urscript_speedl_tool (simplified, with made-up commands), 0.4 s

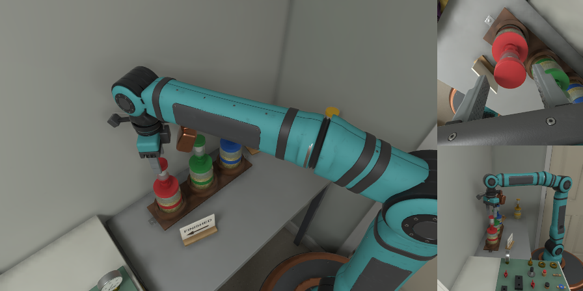R -172 558 467, 1 100 0, -6 0 100, 58. Camera 1595, -1 73 68, 100 2 0

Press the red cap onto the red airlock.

speedl(in_tool([-0.130, -0.016, -0.109, 0.00, 0.00, 0.00]), a=5)
rq_move(120)
